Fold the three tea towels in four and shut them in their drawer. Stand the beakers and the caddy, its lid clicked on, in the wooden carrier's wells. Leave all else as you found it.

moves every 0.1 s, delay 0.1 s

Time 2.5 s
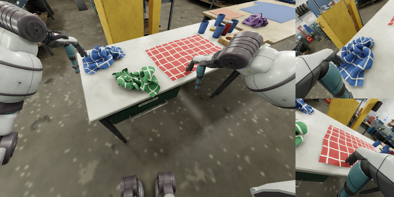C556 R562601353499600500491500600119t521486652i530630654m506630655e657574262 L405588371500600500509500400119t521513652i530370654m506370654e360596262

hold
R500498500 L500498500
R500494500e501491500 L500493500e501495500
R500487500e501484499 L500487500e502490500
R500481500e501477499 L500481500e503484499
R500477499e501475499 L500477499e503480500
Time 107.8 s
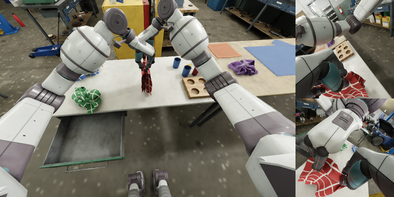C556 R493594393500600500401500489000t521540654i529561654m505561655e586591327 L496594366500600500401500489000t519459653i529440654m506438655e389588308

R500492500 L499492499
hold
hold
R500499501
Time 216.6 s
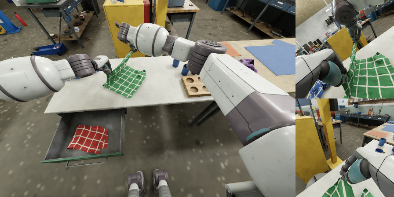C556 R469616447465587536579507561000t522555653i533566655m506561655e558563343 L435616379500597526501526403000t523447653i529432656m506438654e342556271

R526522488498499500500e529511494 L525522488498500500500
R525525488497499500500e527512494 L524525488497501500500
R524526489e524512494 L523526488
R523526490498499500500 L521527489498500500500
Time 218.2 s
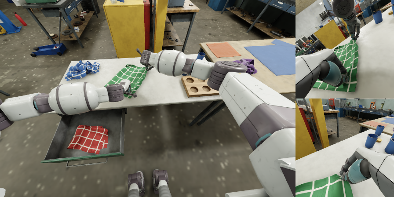C556 R496652434464589528578512562000t522555653i533566655m506561655e585579333 L462652367500598518501518402000t523447653i529432656m506438654e358578285

hold
Rt502523490i496486494m501495496 Lt501477490i500523491m500506496
Rt500496499i497506500m500513500 Lt499500497i501502498m500489500
Rt500470502i500531502m500535502 Lt497526501i499479500m500470502
Rt500454500i499537500m500539501 Lt496533501i495471499m500465503
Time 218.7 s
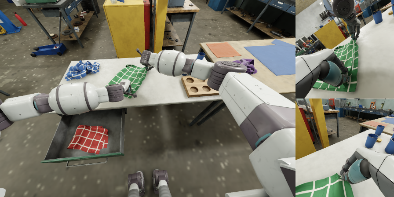C556 R496652434464589528578512562000t521555653i531568655m506563654e585579333 L462652367500598518501518402000t526447653i535432656m506438653e358578285

Rt500457500i498531499m501529499 Lt498536501i498472498m500476500
Ri498518498m500516498 Lt499518499i499485498m500488499
R500500499t500491499i499508499m500510499
Ri500503500m500506500
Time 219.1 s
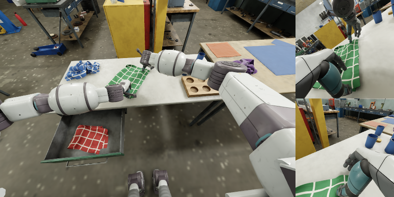C556 R497652434464589528578511562074t521510653i530605655m506602655e585579333 L462653366500598518501518402058t521482654i530403654m506404655e358578285

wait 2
Lt500499500
hold
R502497499 L503498498
R505491499 L510493495
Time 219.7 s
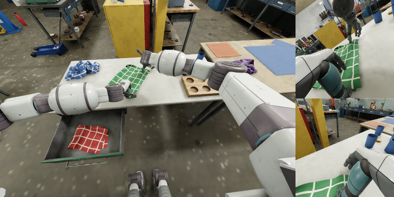C556 R497652434464589528578512562080t521508653i530608655m506608655e585579333 L462653366500598518501518402060t521482653i530402654m506402655e358578285

R506480497499498498500 L514482493500502500500
R503467495499496496500e509481504 L513467492500504500500e498485506
R499463492499495495500e507478505 L507463491500508501500e491477501
R495470489499494494500e504481505 L501470487499512501500
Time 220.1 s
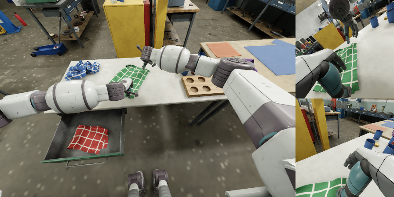C556 R498642432467591526576509565080t521508653i530608655m506608655e588575333 L466643363501598518497518402060t521482653i530402654m506402655e358576286

R494482487498494494500 L494484481498514501500
R493488489498495495500 L486491476497515500500
R494491490498495495500 L478496471497516500500
R493494488499495495500 L473498467497516500500
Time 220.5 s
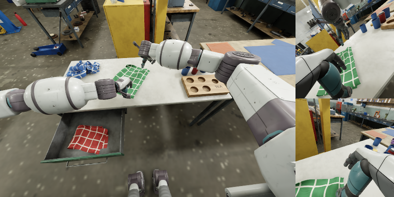C556 R497635427472593522571505570080t521508653i530608655m506608655e590569335 L463637355503599515477515404060t521482653i530402654m506402655e351568281

R493494488499496496500 L470498465498515500500e470475454
R492495489499496497500 L469498464498514500500
R493496491499496496500 L468499464497514501500
R493499490498496496500 L468500464497513501500
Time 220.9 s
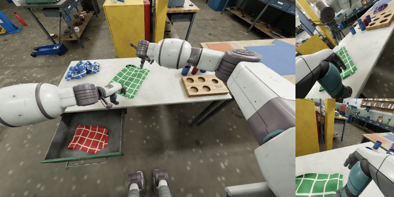C556 R494633423476595519567502574080t521508653i530608655m506608655e590568336 L452636341505599512458513410060t521482653i530402654m506402655e339559263

R492499490498495496500 L469500465497514501500
R492499490499495496500e497494503 L469501464497514500500
R493499490499495496500e497493503 L471501464497515500500
R494499491498496497500 L473502464496516500500
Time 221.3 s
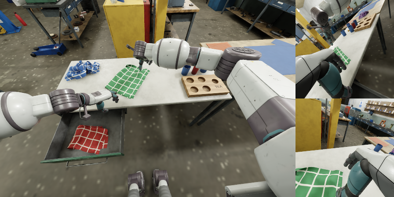C556 R491632418480597517562499579080t521508653i530608655m506608655e588566336 L439636326505600508441510420060t521482653i530402654m506402655e331550242

R494499491498496497500 L476504465495516500500
R494501491498496497500 L477506465494516500500
R494502492498496497500 L477509465494515500500
R494502492498496497500 L478511465494515499500
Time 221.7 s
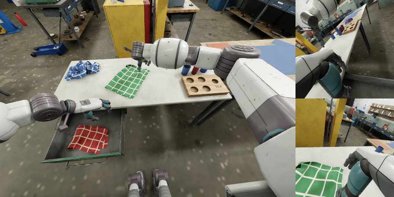C556 R489632414484598513557499582080t521508653i530608655m506608655e587564337 L430637312506600502424506435060t521482653i530402654m506402655e328544225

R494502492498496497500 L479514465494516499500
R494502492498497497500 L480516465494516499500
R494502493498497497500 L480518467494516500500
R494503492498496497500 L481520468494516500500
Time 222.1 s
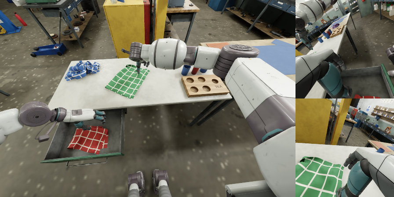C556 R487633411487599510553498585080t521508653i530608655m506608655e586564338 L422642298507600494412503452060t521482653i530402654m506402655e327542214

R494503493499496497500 L482521471494516500500
R494503493499496497500 L484522474494516500500
R494503493498496497500 L485525477495514500500
R494504492497495496500e494495503 L486530478495512500500
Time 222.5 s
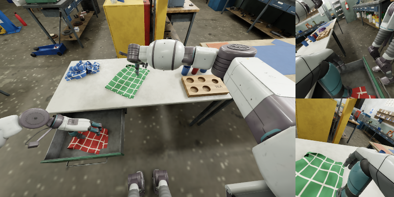C556 R484634408491599507548498588080t521508653i530608655m506608655e584564338 L415651286505599486404501473060t521482653i530402654m506402655e327542212

R493504493497494496500 L487536480496510500500
R493503494497494496500 L488541483497508500500
R494504494497495496500 L491542487498506500500
R495504495497496497500 L494538490498504500500e501509522
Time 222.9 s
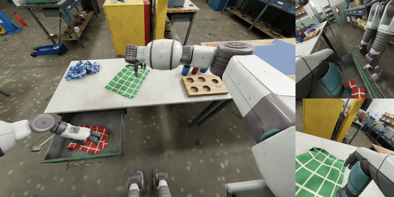C556 R482636405496600503541499591080t521508653i530608655m506608655e581563339 L410666278503598481401501486060t521482653i530402654m506402655e327545216

R496503496498497498500 L495531493499503501500
R497502498499498498500 L496522497500503501500
R498502498499499499500 L498515496
L499506499
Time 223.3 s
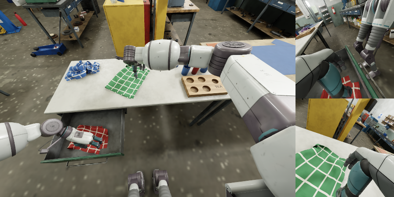C556 R480637403500600500537500593080t521508653i530608655m506608655e579562340 L408677275502598480400500490060t521482653i530402654m506402655e328549224

L500501500500500500500
hold
L500500500
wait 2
Lt500504501i499495501m500505498
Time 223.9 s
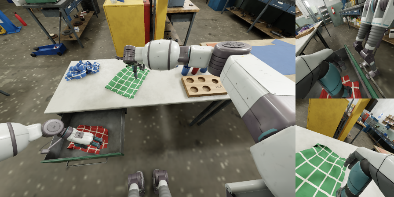C556 R480637403500600500537500593080t521508653i530608655m506608655e579562340 L407678275502598480400500490060t521482653i530402654m506402655e328549225

Lt500513502i497486502m501525485
Lt500522501i494476500m502541461
Lt501523499i493476498m502535449
Lt501520497i495485497m502519459
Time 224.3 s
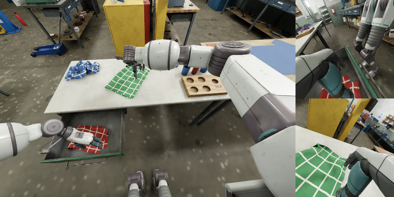C556 R480637403500600500537500593080t521508653i530608655m506608655e579562340 L407678275502598480400500490069t521499655i526383656m507436628e328549225

Lt500511498i497492498m501505476
Lm501501490
Lm500500495
Lt500499500i500501500
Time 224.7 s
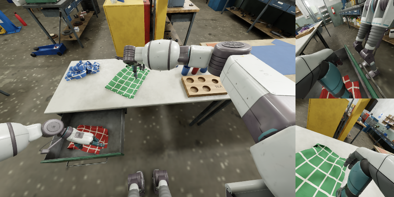C556 R480637403500600500537500593080t521508653i530608655m506608655e579562340 L407678275502598480400500490084t521513652i522372653m509446594e328549225

L500501500500501500500t500496501i500503501m500500499
L500501500500502500500t500493501i500506501
L501503499500503499500t500490501i500507500
L501504498500504499500t500489501i500509500
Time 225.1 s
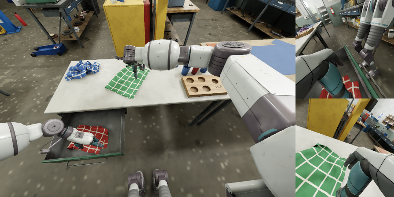C556 R480637403500600500537500593080t521508653i530608655m506608655e579562340 L408679275502598480400500492076t522508653i522378655m509446593e328550225

L500505498500504499500t500489500i500509500
L500504499500504499500t500489500i500510500
L500505499500504499500t500490500i500511500
L501507499500505499500t500490500i500511500
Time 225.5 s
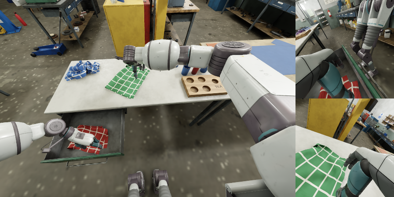C556 R480637403500600500537500593080t521508653i530608655m506608655e579562340 L408680275502598480400502498056t522494653i522390655m509446593e328551227

L501508498500505499500t500490500i500511500
L501508498500504499500t500491500i500504500
L500508498500504499500t500498500i500504500
L500508498500504499500t500498500i500503500
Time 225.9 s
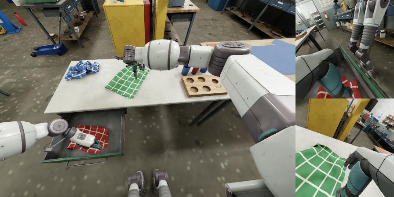C556 R480637403500600500537500593080t521508653i530608655m506608655e579562340 L408684274502598480400503504039t522483654i522401655m509446593e329553230

L501508498500505499500t500497500
L501509498500505500500
L501510498500504500500t500496499i500505499m500500499
L500510498t499500500i499500500m500500499
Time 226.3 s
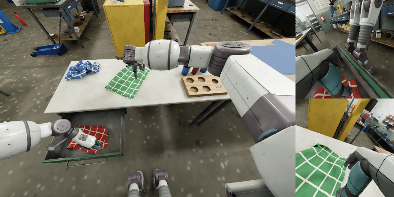C556 R480637403500600500537500593080t521508653i530608655m506608655e579562340 L408687273502598479401504511035t522481654i522404655m509446593e330555234

L500511498500501499500t499500500m499500500
L501512498i500498500m500500501e502504509
L501512498
L501510499
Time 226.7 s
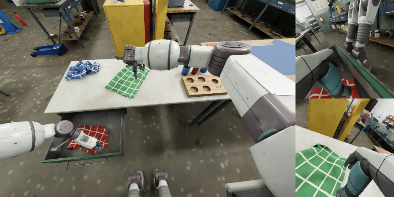C556 R480637403500600500537500593080t521508653i530608655m506608655e579562340 L409692272503598479401505512035t521480653i521404655m508446593e331557237

L500507499
L500505499
hold
hold
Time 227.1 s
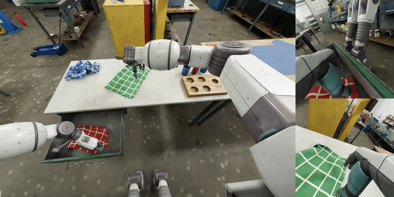C556 R480637403500600500537500593080t521508653i530608655m506608655e579562340 L409695272502598479401505512035t521480653i522404654m509446593e331558239

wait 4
L501499499
hold
L500500500
hold
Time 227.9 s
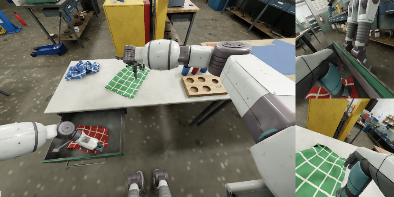C556 R480637403500600500537500593080t521508653i530608655m506608655e579562340 L409694272502598479401505512035t521480653i522404654m509446593e331558239

hold
L500501500500500501500
L500503499500501502500
L501505499500501503500
L501506500500501503500
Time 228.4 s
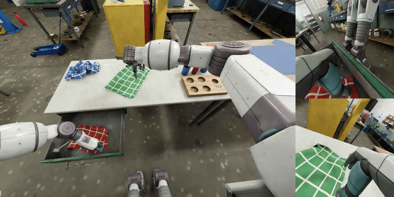C556 R480637403500600500537500593080t521508653i530608655m506608655e579562340 L409695271501598479401503513035t521480653i522404654m509446593e331559239

L501507500501501503500
L501507500501500503500
L501505500501500502500
L500503500500500502500
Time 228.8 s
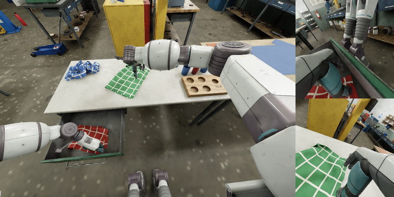C556 R480637403500600500537500593080t521508653i530608655m506608655e579562340 L409698271496598480401499514035t521480653i522404654m509446593e332560241

hold
hold
L500500500
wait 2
L500502500
L500503500
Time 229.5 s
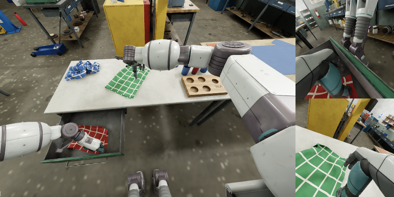C556 R480637403500600500537500593080t521508653i530608655m506608655e579562340 L409699271495598480401498514035t521480653i522404654m509446593e332560242

L500503500
L500503500
Lt501499500
hold
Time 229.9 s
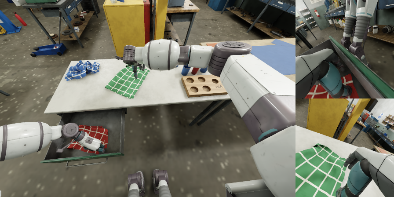C556 R480637403500600500537500593080t521508653i530608655m506608655e579562340 L409699271495598480401497514035t521480653i522404654m509446593e332561242

hold
Lt500496500i500503500
L500503499t499495500i500504500
hold
Lt499495500i500504500
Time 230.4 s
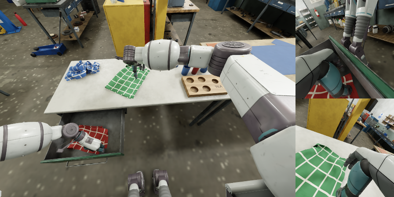C556 R480637403500600500537500593080t521508653i530608655m506608655e579562340 L409700271495598480401497514032t522478653i522406654m509446593e332561243

L500503500i500504500
Lt499496500i500504500
Lt500495500i501504501
Li500504500
Lt500495500i501505500
Lt499495500i500506500
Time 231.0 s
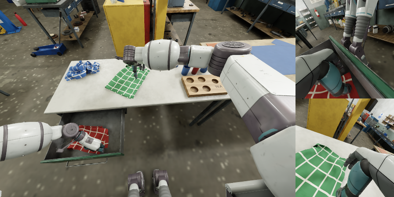C556 R480637403500600500537500593080t521508653i530608655m506608655e579562340 L409699271495598480401498514025t522473654i522410655m509446593e332561243

Lt499495500
Lt499494500i500505500
Lt500494500i501507500
Lt500494500i501507500
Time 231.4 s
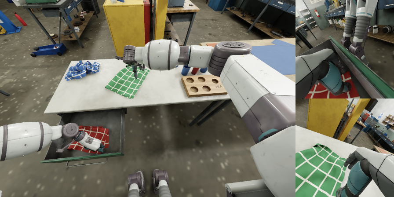C556 R480637403499600500537500593080t521508653i530608655m506608655e579562340 L409699271495598480401498514019t522469654i522414655m509446593e332561243

Lt499494500i501507500
Lt499494499i501507499
Lt499494499i501507499
Lt499494500i500506500
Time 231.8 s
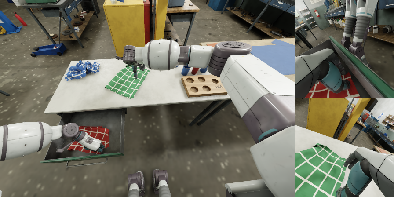C556 R480637403499600500537500593080t521508653i530608655m506608655e579562340 L409699271495598480401498514009t522463654i524422655m509446593e332561243

Li500504500
Lt499496500i500504500
Lt499494499i501506500
Lt499493499
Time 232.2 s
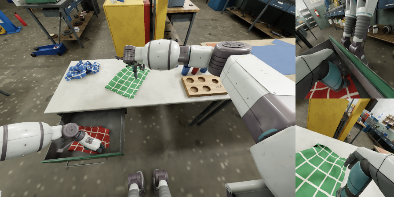C556 R480637403500600500537500593080t521508653i530608655m506608655e579562340 L409699271494598480401497514001t522458654i524428655m509446593e332561243

Li500505500
Lt500495500i501506499
Lt499500500i501506499
Lt500499499i501503499
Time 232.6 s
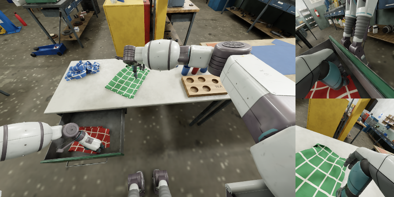C556 R480637403500600500537500593080t521508653i530608655m506608655e579562340 L409700271495598480401497514000t522454654i524432656m509446593e332561243

Lt500488496i502514496m500500498
Lt502476492i504524491m500501496
L500499500t503467487i506531486
L500495501m500500496
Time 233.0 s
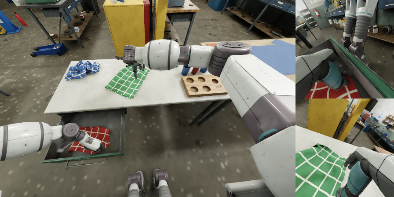C556 R480637403500600500537500593080t521508653i530608655m506608655e579562340 L409700271495598480401497514000t522455654i525434655m509446592e332561243

L501489503m500500496
L501485504t503468487m500500496
L501487503m500500496
L501491502i506532485m500500496
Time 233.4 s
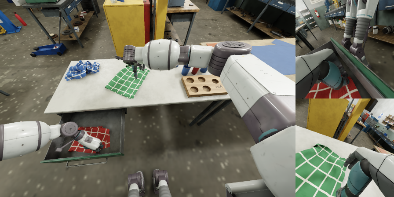C556 R480637403500600500537500593080t521508653i530608655m506608655e579562340 L409696272495598480401498514000t522454654i525434655m509446586e332559241

Lm500500496
Lm500500496
hold
Lm500499498
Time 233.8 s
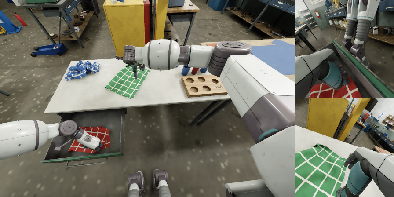C556 R480637403500600500537500593080t521508653i530608655m506608655e579562340 L410693273495598480401498514000t522453653i525433656m509446582e331558240

Lm500498498
L502498501501499500500e500497502
L504496504501498499500
L507494507502497499500
L509495509503495499500
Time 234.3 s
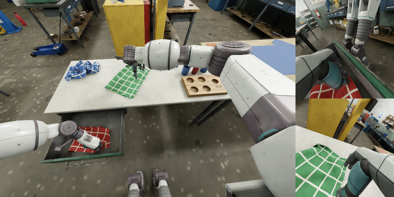C556 R480637403500600500537500593080t521508653i530608655m506608655e579562340 L410692274496598481401498513000t522453653i525433656m509444579e331557240

L510496510503494499500
L510498510503494499500
L510501511503494499500
L510504511504494499500
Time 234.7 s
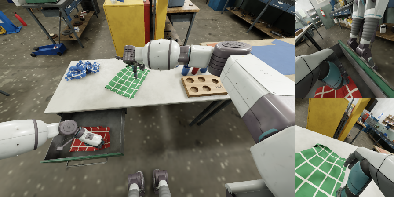C556 R480637403500600500537500593080t521508653i530608655m506608655e579562340 L414691278498599484400499505000t522453653i525433656m509444579e331557240

L508506509503495499500
L506507507503496499500
L504506506502497499500
L503505503502498499500
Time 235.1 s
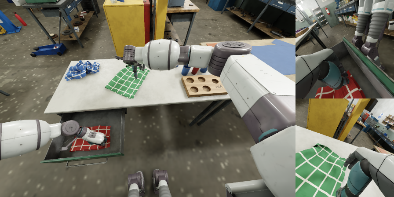C556 R480637403500600500537500593080t521508653i530608655m506608655e579562340 L418693282500599488400500498000t522453653i525433656m509444579e332559241

L502502501
hold
hold
hold
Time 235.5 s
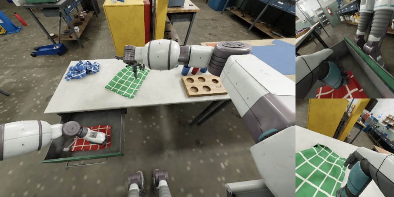C556 R480637403500600500537500593080t521508653i530608655m506608655e579562340 L419694282501599490400501496000t522453653i525433656m509444579e332560242

hold
L499502499
L498504499
L497505498
L497505498
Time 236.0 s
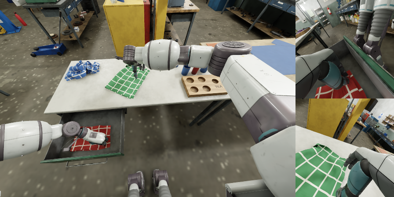C556 R480637403500600500537500593080t521508653i530608655m506608655e579562340 L418695282501599490400501496000t522453653i525433656m509444579e332560242

hold
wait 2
Lt503470488i506532486
Lt501485494i502516494m500501503
Lt500516501i498481502m500502509
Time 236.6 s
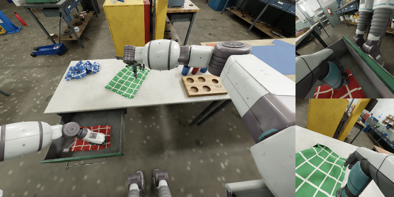C556 R480637403500600500537500593080t521508653i530608655m506608655e579562340 L417696282501599490400501496000t522453654i525433656m509444579e332560241

Lt500537501i497461500m500501509
Lt500541500i497457498m500500508
Lt499529499i498472497m500500507
Lt499511498
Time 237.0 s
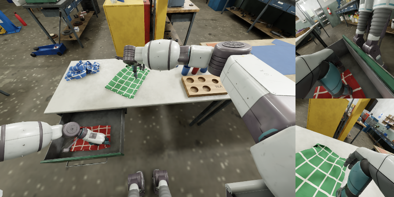C556 R480637403500600500537500593080t521508653i530608655m506608655e579562340 L417696282501599490400501496046t522487654i522396655m509446589e332560241

Lt500502499
hold
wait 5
L500499500
L499493500
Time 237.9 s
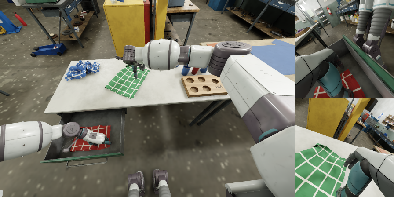C556 R480637403500600500537500593080t521508653i530608655m506608655e579562340 L417696282501599490400501496053t522492653i521391654m509446593e332560241

L498486500
L499476502e496486490
L501469503500499500500e495483488
L501464505
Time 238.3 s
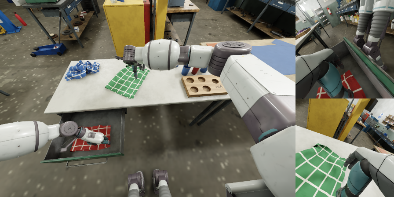C556 R480637403500600500537500593080t521508653i530608655m506608655e579562340 L417691282501599490400501496053t522492653i521391654m509446593e331557239

L501466505500498500500
L501465507501496499500
L501465507503494499500
R500500500 L502466508503493499500
